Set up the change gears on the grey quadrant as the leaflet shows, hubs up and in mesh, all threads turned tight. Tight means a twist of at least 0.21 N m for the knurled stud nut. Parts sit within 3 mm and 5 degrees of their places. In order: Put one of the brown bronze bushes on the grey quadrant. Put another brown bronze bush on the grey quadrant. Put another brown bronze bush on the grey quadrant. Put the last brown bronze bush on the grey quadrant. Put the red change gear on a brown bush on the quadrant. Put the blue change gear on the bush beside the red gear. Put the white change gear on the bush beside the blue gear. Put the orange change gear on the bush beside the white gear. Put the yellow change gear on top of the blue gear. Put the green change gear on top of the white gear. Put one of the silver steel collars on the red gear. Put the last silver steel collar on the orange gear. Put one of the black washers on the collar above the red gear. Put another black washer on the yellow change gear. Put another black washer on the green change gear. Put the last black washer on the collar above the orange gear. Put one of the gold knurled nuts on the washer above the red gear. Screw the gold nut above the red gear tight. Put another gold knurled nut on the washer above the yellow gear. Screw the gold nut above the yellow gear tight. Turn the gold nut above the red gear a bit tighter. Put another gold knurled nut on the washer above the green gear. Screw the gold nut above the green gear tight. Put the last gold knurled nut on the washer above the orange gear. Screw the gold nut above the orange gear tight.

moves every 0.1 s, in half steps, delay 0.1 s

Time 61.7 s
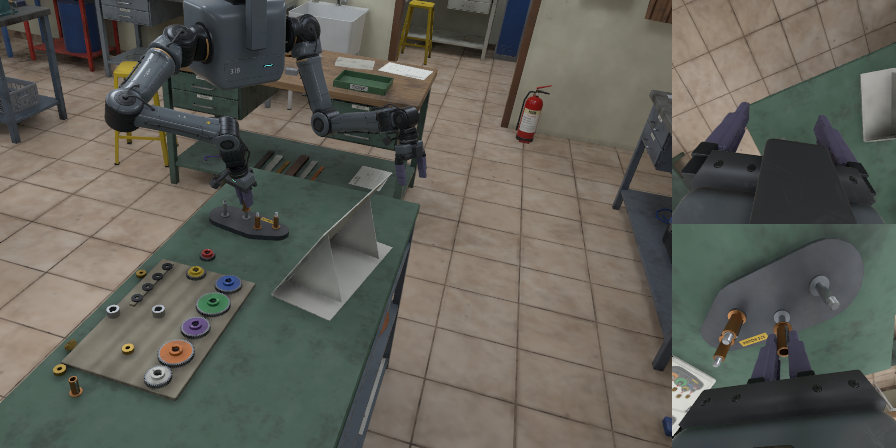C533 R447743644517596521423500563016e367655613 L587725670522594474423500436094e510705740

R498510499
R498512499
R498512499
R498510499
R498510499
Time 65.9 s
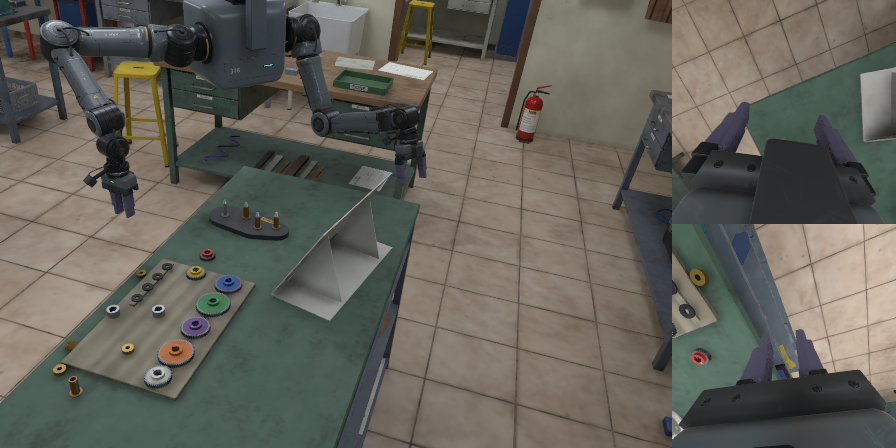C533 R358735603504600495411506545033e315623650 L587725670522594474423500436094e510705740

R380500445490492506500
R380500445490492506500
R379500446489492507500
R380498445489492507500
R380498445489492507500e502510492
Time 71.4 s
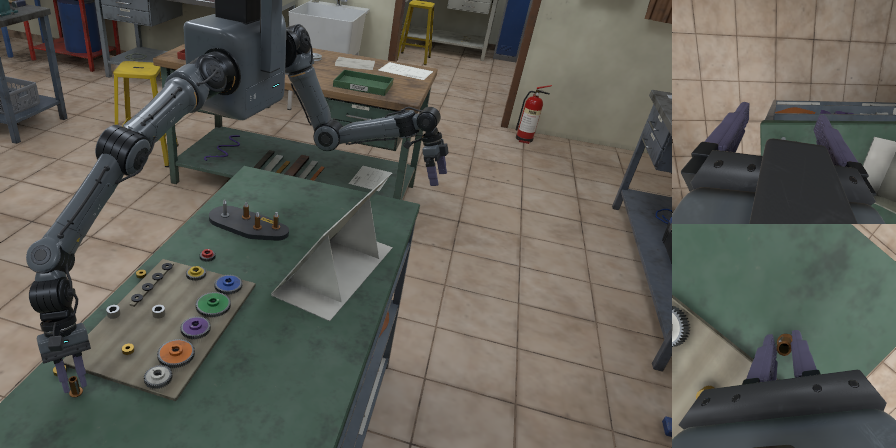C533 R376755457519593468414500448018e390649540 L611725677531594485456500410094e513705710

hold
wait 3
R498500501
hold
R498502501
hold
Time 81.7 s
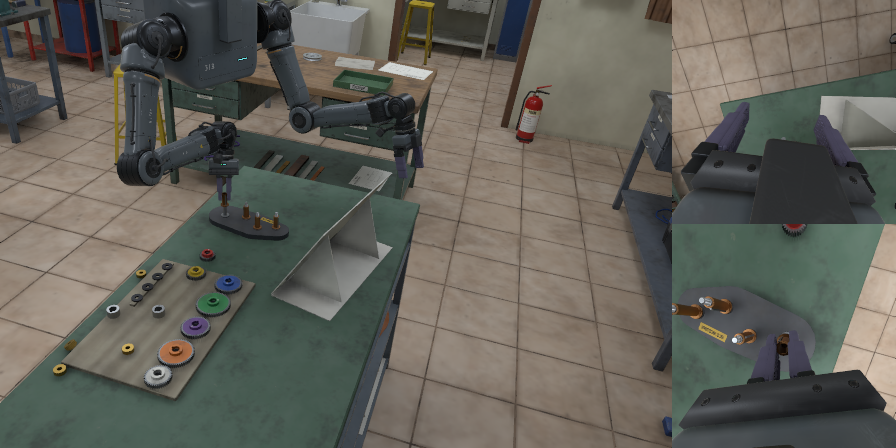C533 R429741644505593463401500486017e383684585 L580707650527594479438500421094e491687703

R497510500
R497510500
R497512500
R497512500
R497510500
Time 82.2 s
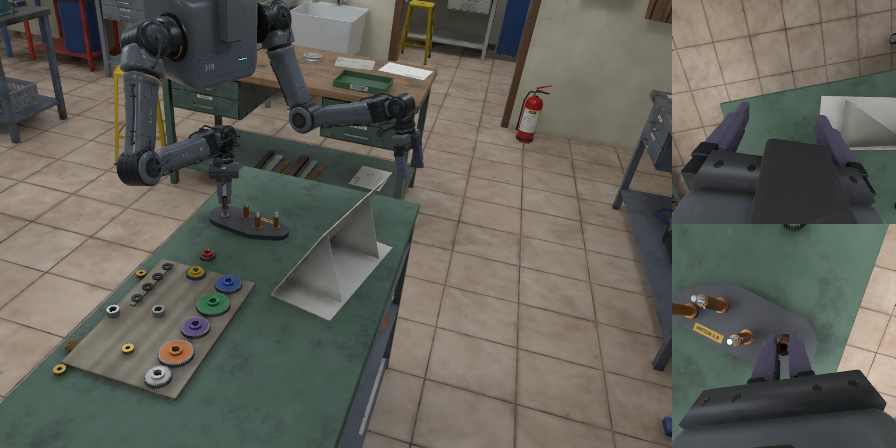C533 R429744644506593463401501486017e383684585 L580707650527594479438500421094e491687703

R497510500
R497512500
R497512500
R497512500
R497510500
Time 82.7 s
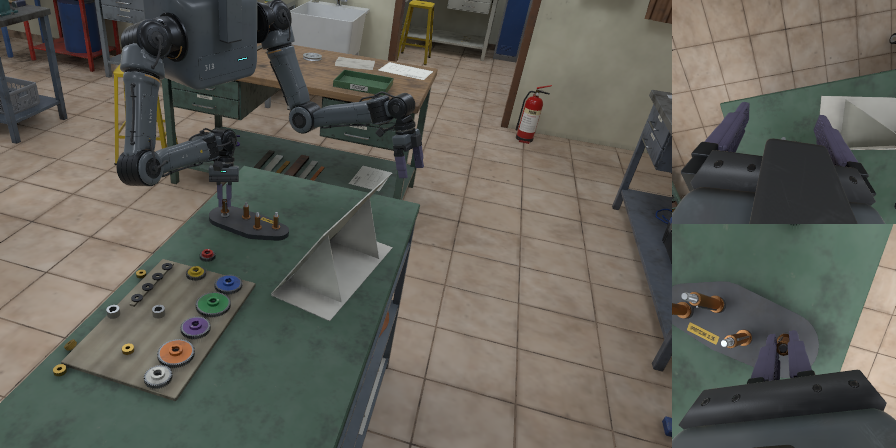C533 R429747644506593463401500486017e382684585 L581707650527594479438500421094e491687703

R497510500
R497512500
R497512500
R497508500
hold
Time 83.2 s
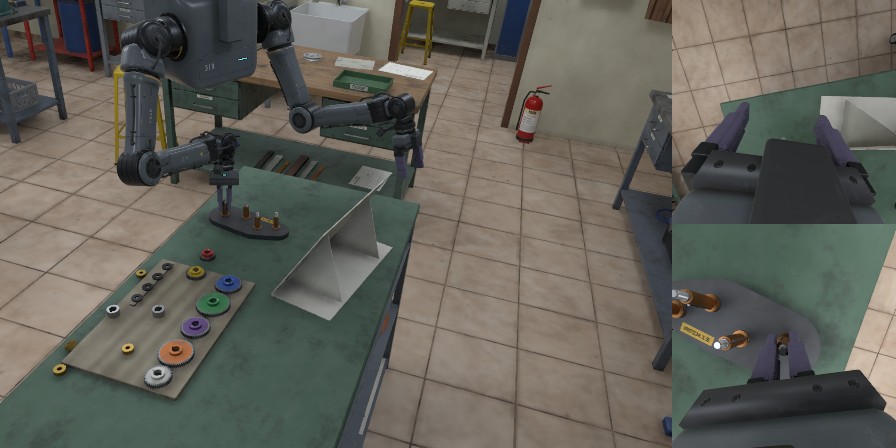C533 R429750644505593463401500486017e382685586 L581707650527594479438500421094e491687703

hold
R499500501
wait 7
R500500500500500500512
hold
hold
hold
hold
hold
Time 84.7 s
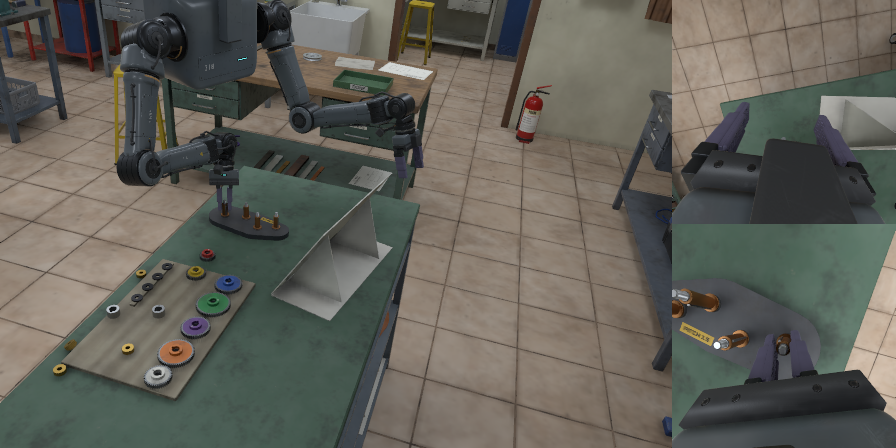C533 R429750644505593463401500486028e382685586 L580707650527594479438500421094e491687703

hold
R500484500
R500462500500500500515
R501438499510508498500
R500420497524520497500
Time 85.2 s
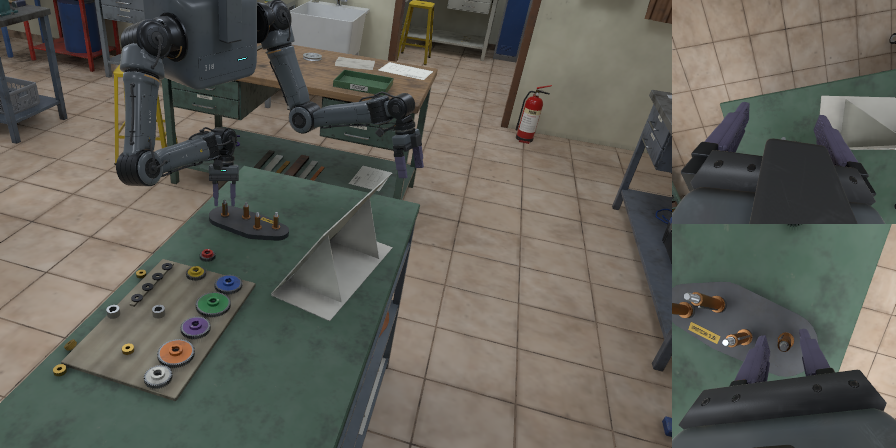C533 R429744644505593464401501487044e382685585 L580707650527594479438500421094e491687703

R500424497534528498500
R501442499537532498500e423502520
R503458497533528500500e436504526
R503470497524522500500
R501480499516516501500
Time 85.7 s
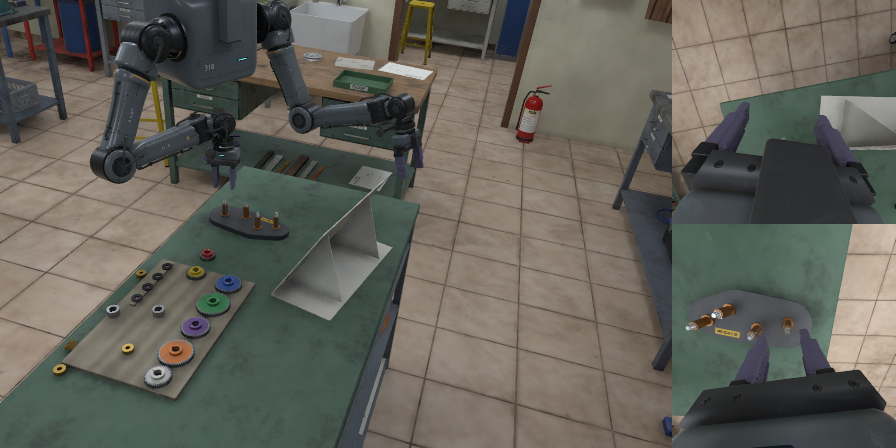C533 R429727643501600493401502513044e364684589 L580707650527594479438500422094e491687703

R501488499510510501500
hold
R500498500
R500500500500500500500
hold
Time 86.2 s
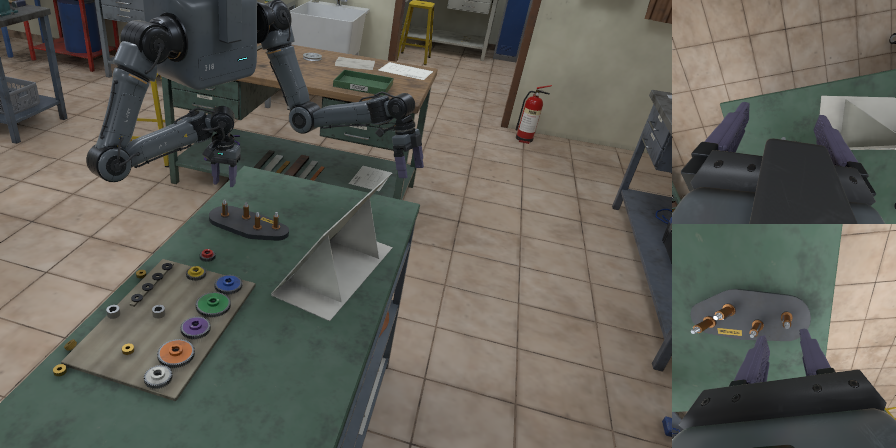C533 R429725643500600500402500519044e360685592 L580707650527594479438500421094e491687703

hold
hold
hold
hold
R501498499
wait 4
R504500498499502499500
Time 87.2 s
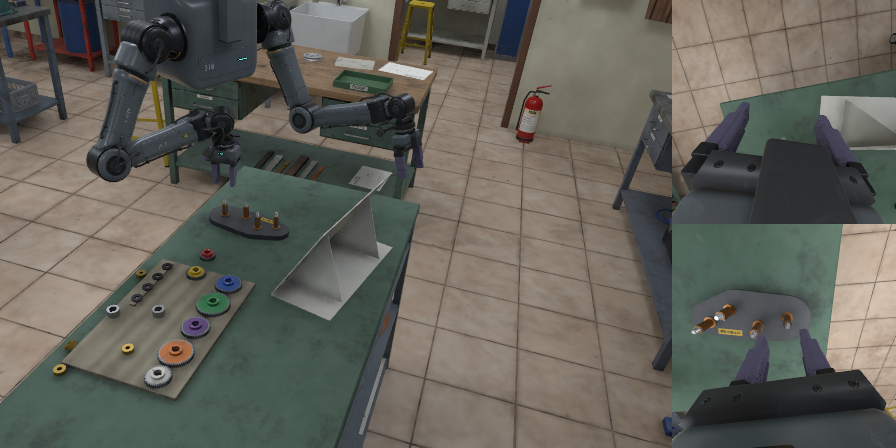C533 R430725643500600500402500519044e360685592 L580707650527594479438500421094e491687703

R511500494497502495500
R521500489494502492500
R529500483491502486500
R540498479489504482500
R545496476487506478500
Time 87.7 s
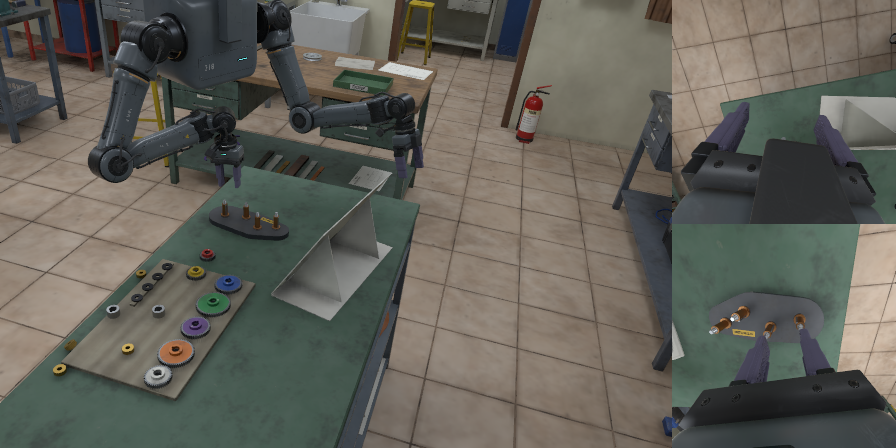C533 R435725640509599494403510521044e362684589 L580707650527594479438500421094e491687703

R553492477489506474500e519482464
R557490478491504471500e516478464
R557490481494502468500e522472458
R559490483497502468500e526468450
R555490487501500469500e527464452
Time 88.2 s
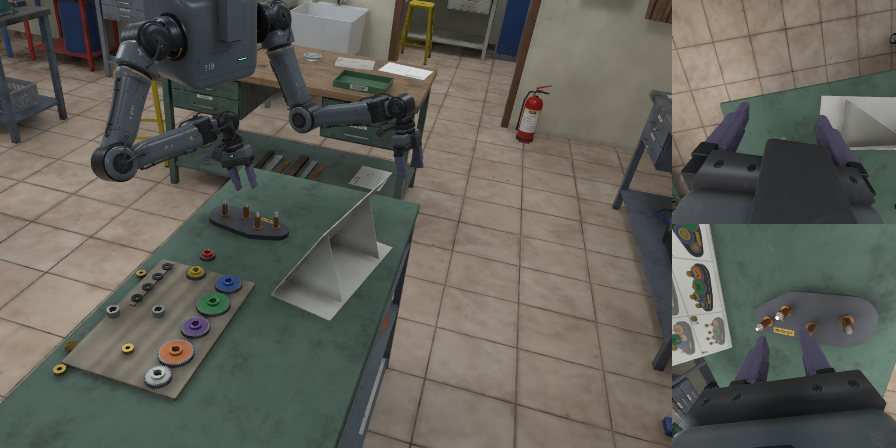C533 R450722634534593484410537523044e369679579 L580707650527594479438500421094e491687703

R546492490507500471500e526458450
R536496492510498477500e523454451
R526502491513498482500e521450452
R514508491516498488500e517444454
R498514485520498496500e510442456
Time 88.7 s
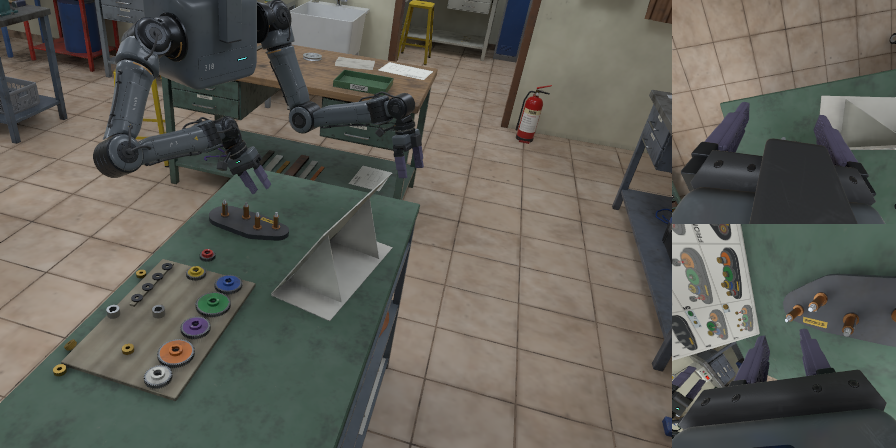C533 R461721631555583492421555526044e377666565 L580707650527594479438500421094e491687703

R482520478520500505500e506440460
R471524469521504513500e506440463
R462524461521510519500e505438467
R452524452517514523500e503438470
R443522444513518528500e501440474
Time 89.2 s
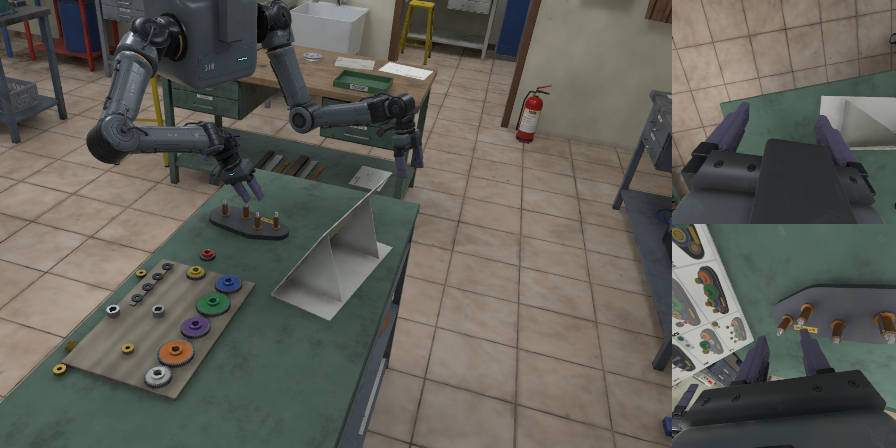C533 R454727623547588505418542540044e379650554 L580707650527594479438500421094e491687703

R438516437510522531500e500442479
R438510434508524534500e500448482
R438506434505526534500e501456487
R440500438502528531500e498458487
R443494444500528527500e495460490
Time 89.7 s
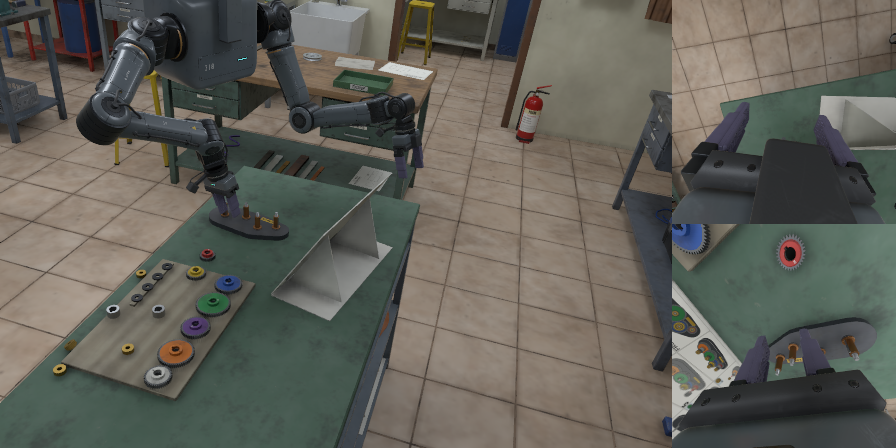C533 R438730606521598505422514560044e378635548 L580707650527594479438500422094e491687703

R449492449497526524500e495466490
R455492457497522521500e497474495
R464492465498518517500e497478497
R474494475496514513500
R485496484498510509500
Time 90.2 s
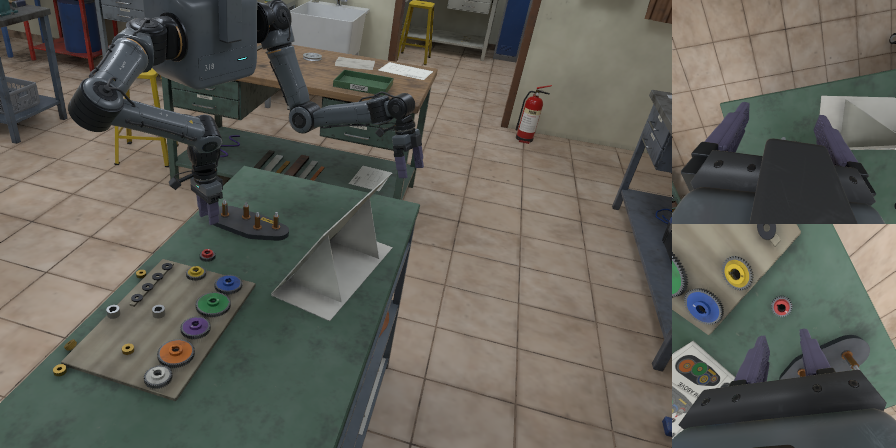C533 R425728593503600501435501576044e375626547 L580707650527594479438500422094e491687703

R493498493
hold
hold
hold
R500520500
R500542500
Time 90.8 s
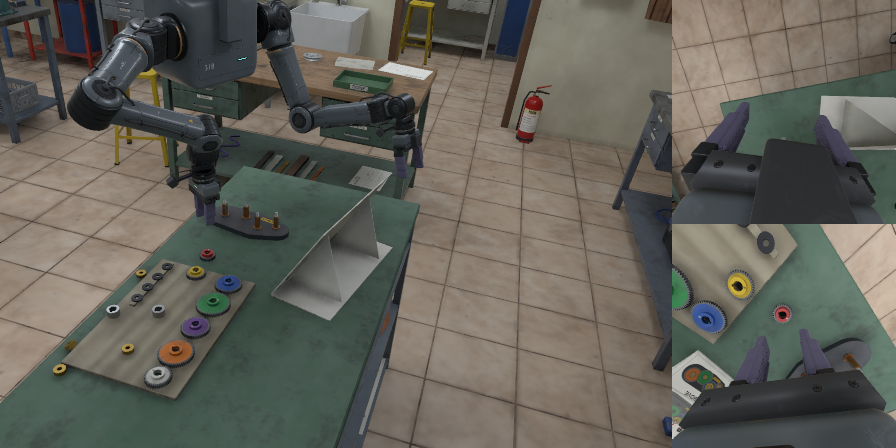C533 R423727592500600500438500578044e375625546 L580707650527594479438500421094e491687703

R501560501
R501568501
R500560500e517524505
R500546500499500499500e514520505
R501534499
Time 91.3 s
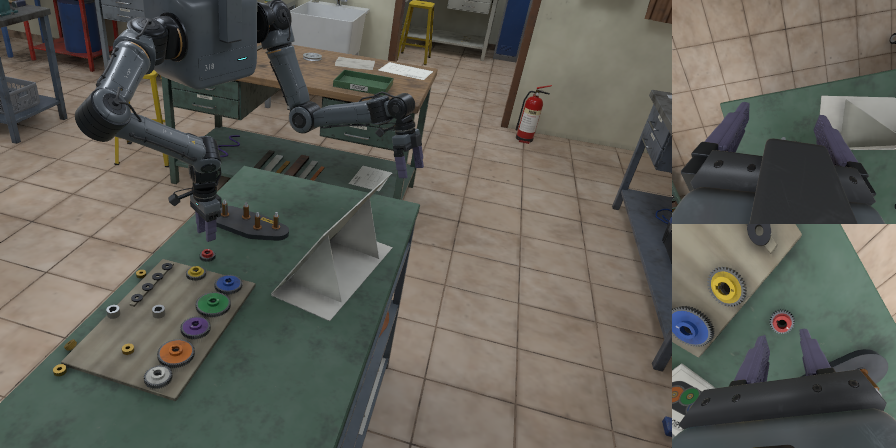C533 R423743592500600500437499578044e379632548 L580707650527594479438500421094e491687703

R499526501
R499518501
R500512500
hold
R500502500
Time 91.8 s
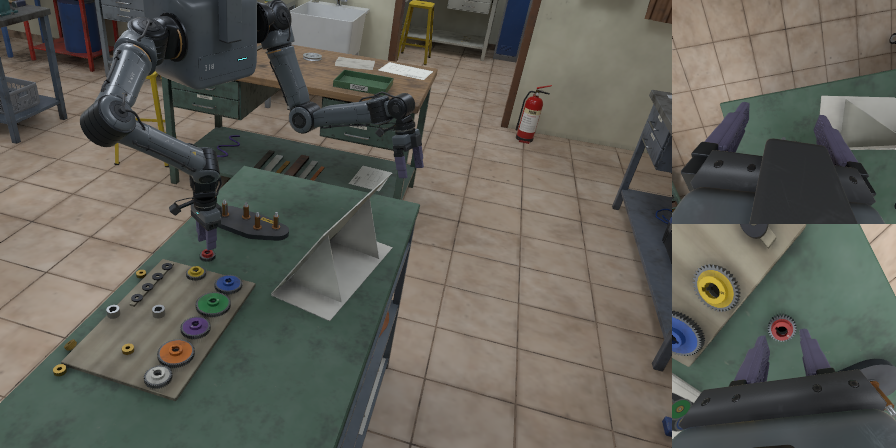C533 R424750592500600500438500578044e380636549 L580707650527594479438500421094e491687703

hold
hold
R501520496
R501538493
R500538497
R499526499500500500460
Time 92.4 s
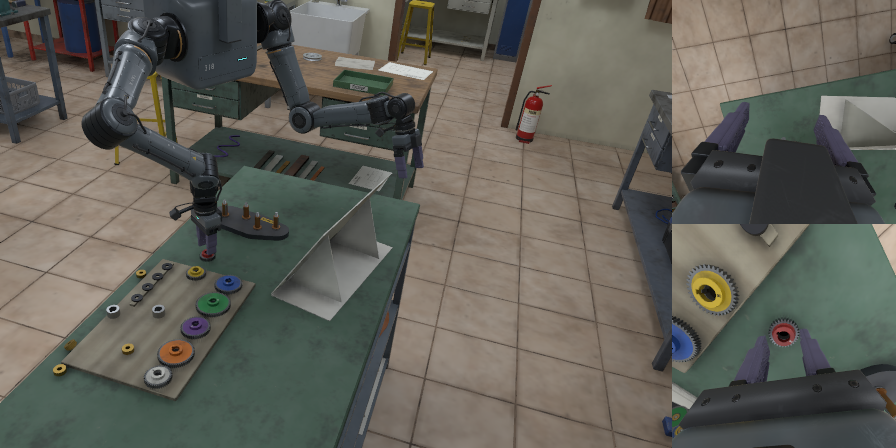C533 R424754591500600500438500578044e381638549 L580707650527594479438500421094e491687703

R500512497500500500460
R500504500500500500460
hold
R500500500500500500468
hold
